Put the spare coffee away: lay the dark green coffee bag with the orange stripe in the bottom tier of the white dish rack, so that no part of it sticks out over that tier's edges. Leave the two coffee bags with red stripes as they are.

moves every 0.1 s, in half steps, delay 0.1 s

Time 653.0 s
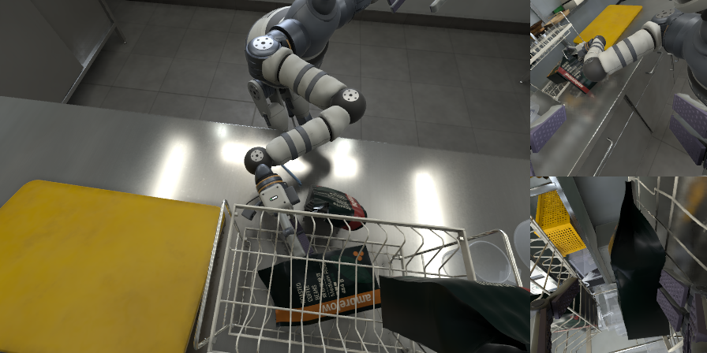C564 R515636272539507408522596516096e550625360 L591599419435550443461542582120e640604509

Re473408497
Re468408499 Le501500498
Re459410500
Re454418500
hold
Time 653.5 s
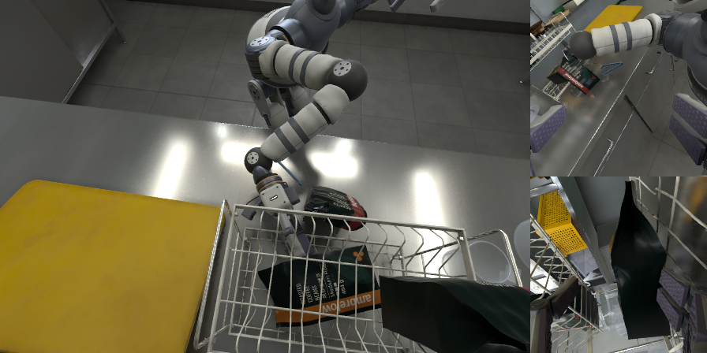C564 R515635272539506408522596516096e543604360 L591599419435550443461542582120e640604509

hold
hold
hold
hold
hold
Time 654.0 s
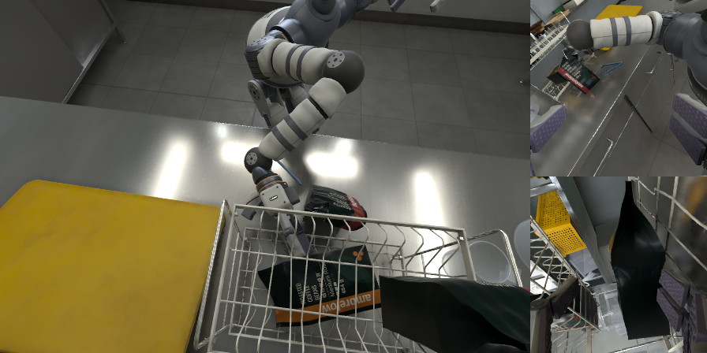C564 R515635272539507408522596516096e539598360 L591599419435550443461542582120e640604509

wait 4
R495496513
R487494525499500502460
R483490536500498504460
R480490542499496508460
R481490544497492516500
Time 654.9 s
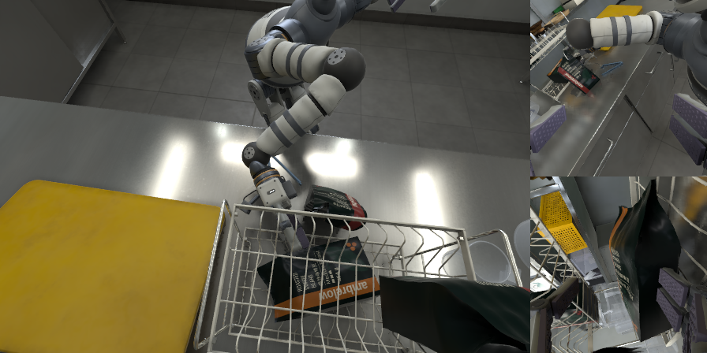C564 R513634276539507408520597516095e540597361 L591599419435550443461542582120e640604509

R485492546494488524460
R493496538491482533460
R499500528486480538465
R504502517484478539500
R506504511482478538500
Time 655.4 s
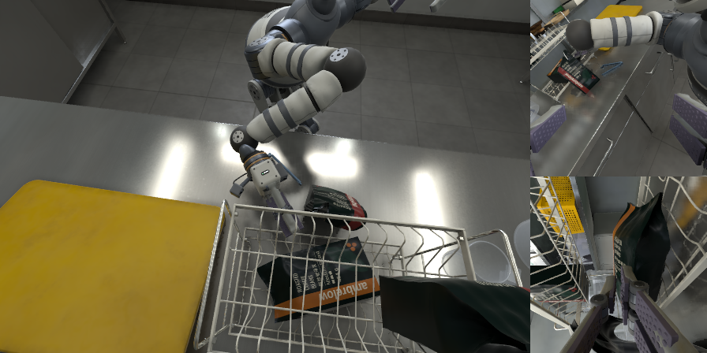C564 R511633286547512412497599512003e540598361 L591599419435550443461542582120e640604509

R508504508480478537500
R511506505478478536500e494526482
R514508504476476536500e487512484
R513508501475476535500e480496485
R513506499475476533500e477486488
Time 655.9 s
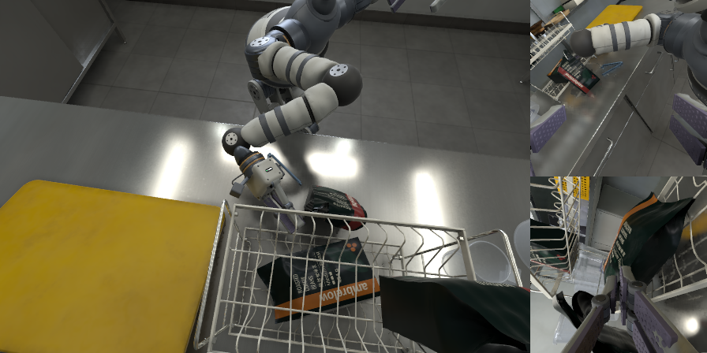C564 R513634288558515420465593492003e539604357 L591599419435550443461542582120e640605509

R516506498475476533500e473478491
R519510497474476530500e473480491
R519508497472474530500e472480490
R519510495473474528500e472488488
R519510495473474528500e472490488
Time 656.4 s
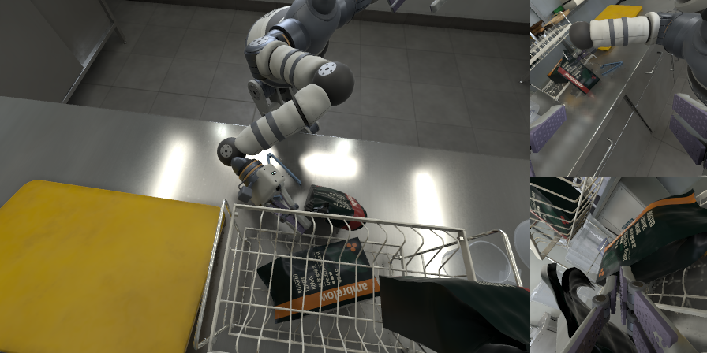C564 R517636287570516430447576463003e533600354 L591599419435550443461542582120e640604509

R519508495475476524500e475488492
R516504498479480519500e477490493
R509506499488488512500e486492496
Re494494500
hold
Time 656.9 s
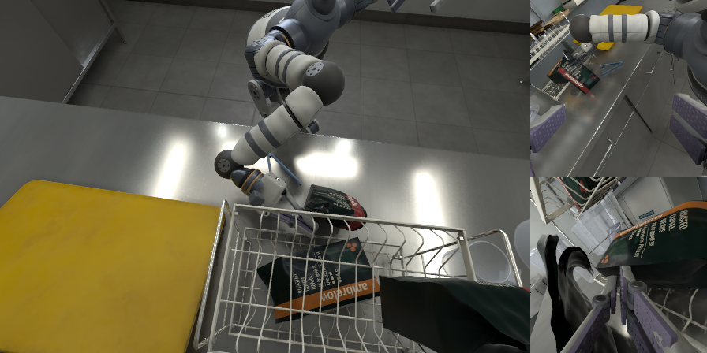C564 R521638286579517441443557441003e527598352 L591599419435550443461542582120e640604509

hold
hold
hold
R505502498497490501500e487498495
R512506496496482505500e474496489
R522510494493474506500e467496486
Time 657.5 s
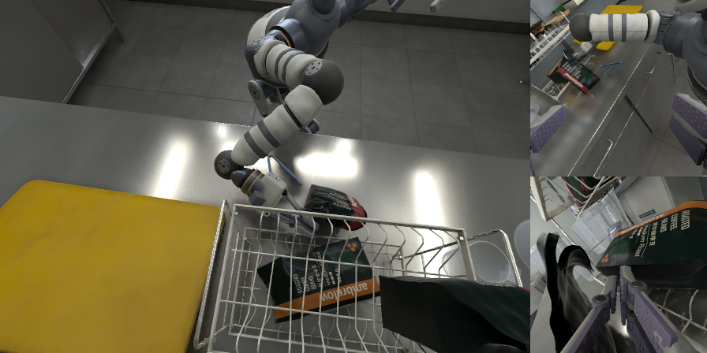C564 R522638286580518442444556439003e526597352 L591599419435550443461542582120e640604509

R528512495493474506500e468494489
R532514492494476504500e472500488
R532512492495482502500e477498493
R531512489497488503500e484496496
R528510490497494501500e490496498
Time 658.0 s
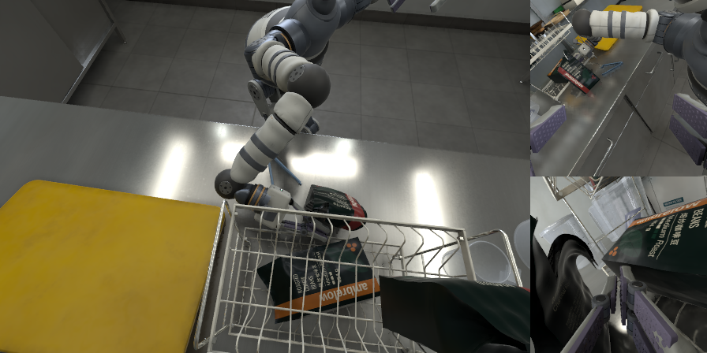C564 R528641284589518459455550426003e519597349 L591599419435550443461542582120e640604509

R520506489e492496499
R514508487e492498499
R511504483
R510504482
R507504483
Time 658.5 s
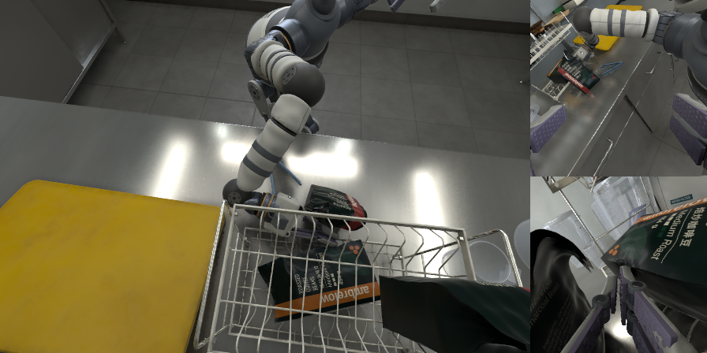C564 R533642281590518461458549424003e517596348 L591599419435550443461542582120e640604509

R506504485
hold
hold
R499502497
hold
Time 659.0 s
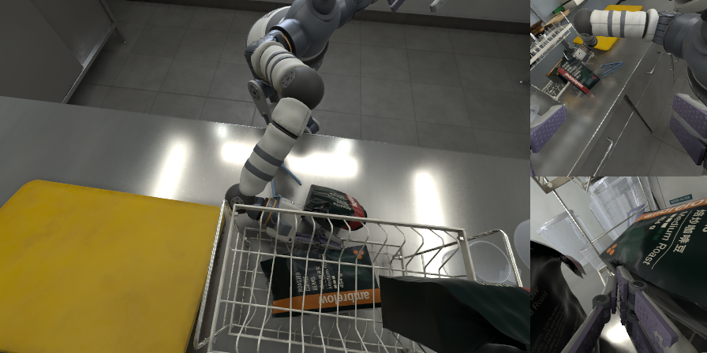C564 R535643278590518461457549424002e517598348 L591599419435550443461542582120e640604509

hold
hold
hold
hold
hold
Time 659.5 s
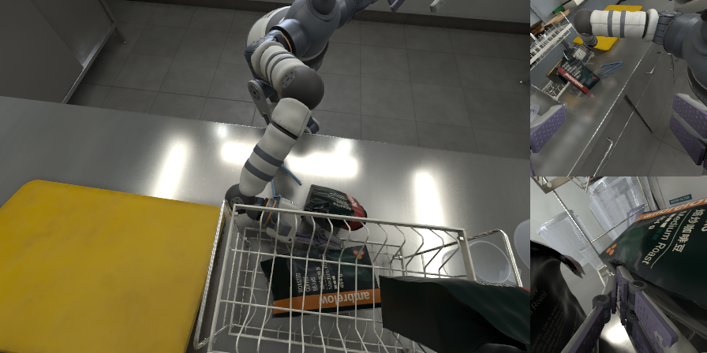C564 R534643278590518461457549424002e516598348 L591599419435550443461542582120e640604509

hold
hold
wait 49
R505502493500502500500
R509502489500504500500
R511502483
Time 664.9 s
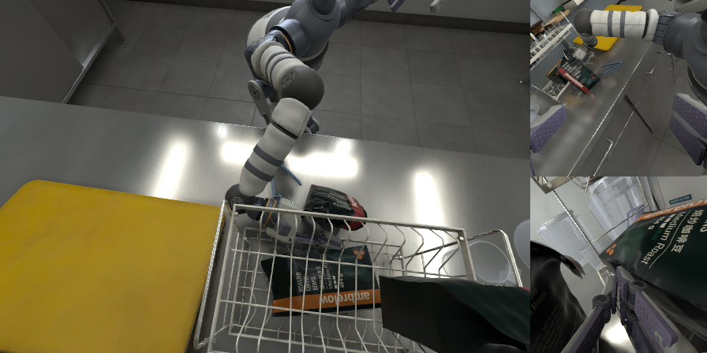C564 R535643278590518461457549424002e517598348 L591599419435550443461542582120e640604509

R512502481500504500500
R511502483500504500500
R510502487
hold
R501502498502502501500
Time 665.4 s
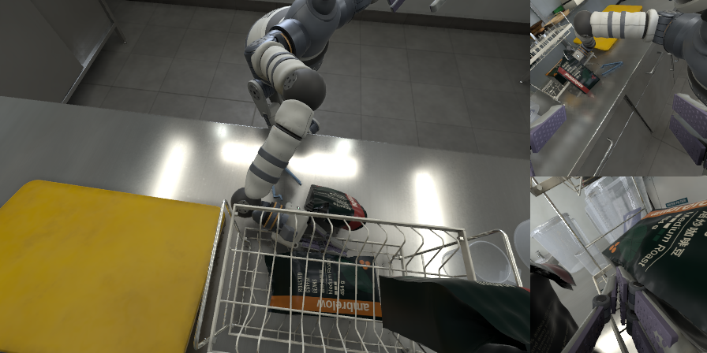C564 R537643274589517458455549425002e518599347 L591599419435550443461542582120e640604509

R492500508
R484498517501500503500
R475496524
R471492529500498500500
R468488530
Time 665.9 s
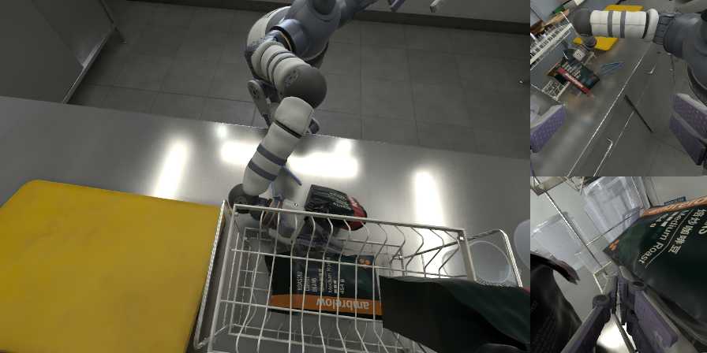C564 R535643277589519457454549426003e518597348 L591599419435550443461542582120e640604509

R466488529503502499500
R468488524
R473490519503504499500
R483494510
hold
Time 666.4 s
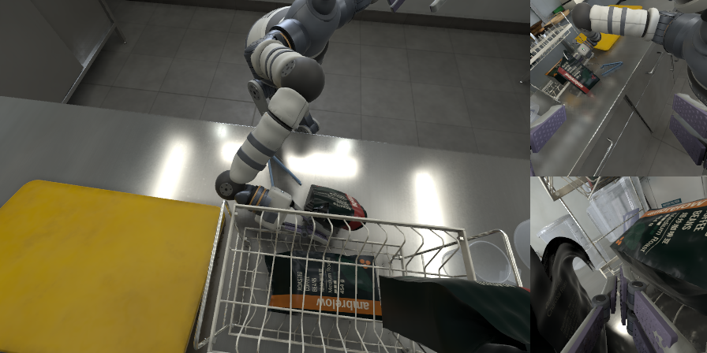C564 R527640283588519456453550427003e516593350 L591599419435550443461542582120e640604509

R500500500
hold
hold
R484494513501502503500
R465488527502506505500
R448478541502510510500
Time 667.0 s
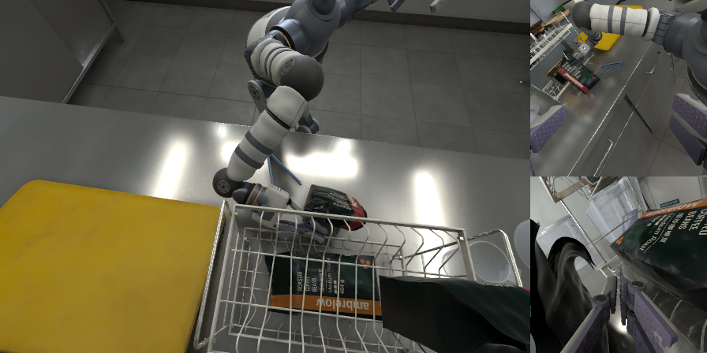C564 R525640284587519455452551428003e516593350 L591599419435550443461542582120e640604509

R439472548503514514540
R436466554504516517540
R436462555505516519540
R439460557507516520540e513460540
R444458557508514523540
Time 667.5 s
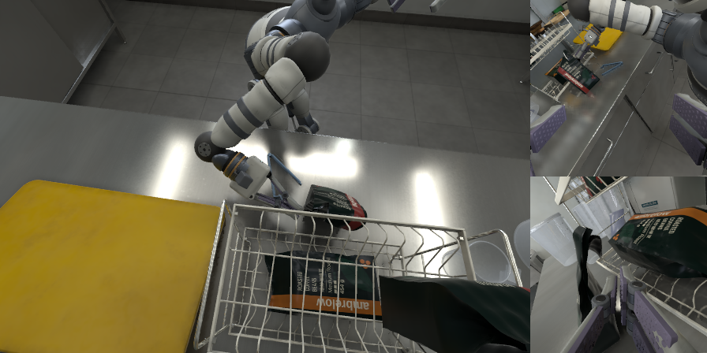C564 R511633296578530446438546436003e518584357 L591599419435550443461542582120e640604509

R447454558510514524540
R451450560510514524540
R455446561511514524540
R458448558511512524540
R467456547511510520540
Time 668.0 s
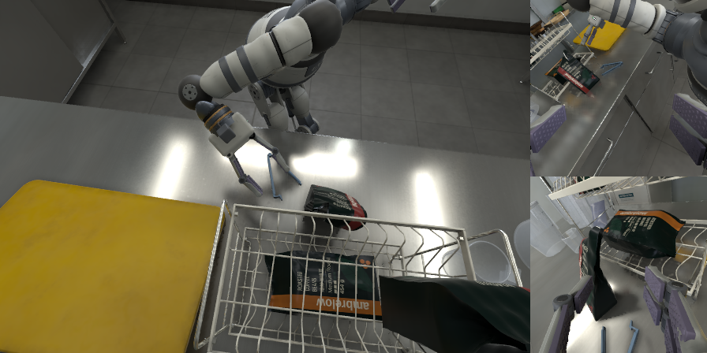C564 R498621311563549439422536449078e524577368 L591599419435550443461542582120e640604509

R478466536509508515525
R490480520505504509500
hold
hold
hold
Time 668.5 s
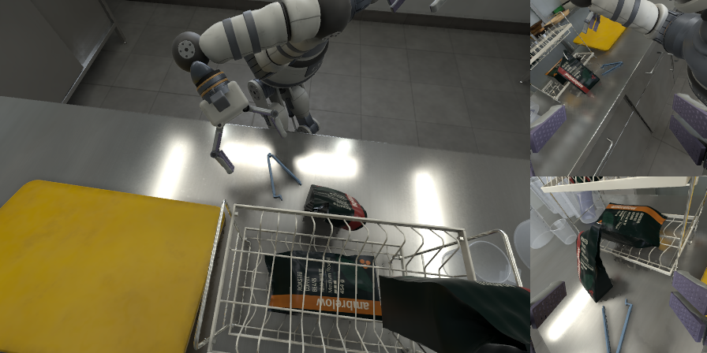C564 R493614319553559439415530456120e527574373 L591599419435550443461542582120e640604509

hold
hold
hold
hold
hold
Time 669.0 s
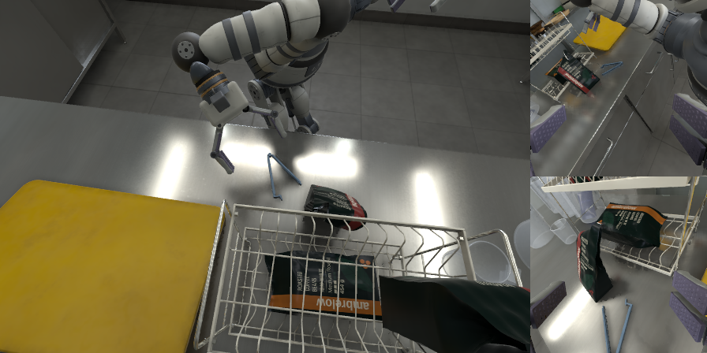C564 R493614319553559439416530456120e527574373 L591599419435550443461542582120e640604509

hold
hold
hold
hold
hold
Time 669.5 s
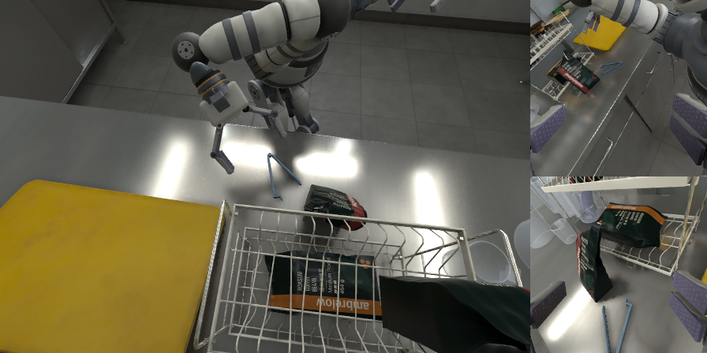C564 R493614319553559439416530456120e527574373 L591599419435550443461542582120e640604509

done
